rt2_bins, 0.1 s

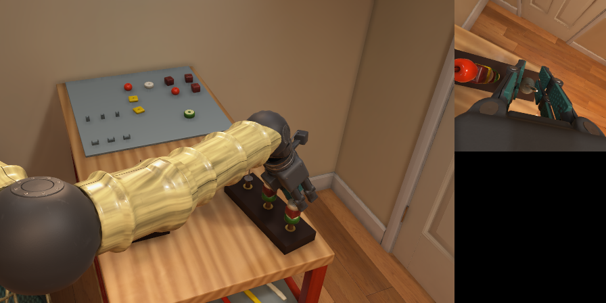R 811 -433 126, 51 7 -86, 14 -99 0, 29. Base. Camera 305 -1060 803, 37 72 -59, 91 -42 5

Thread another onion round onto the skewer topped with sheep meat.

0 128 128 128 128 128 128 137 128 128 128
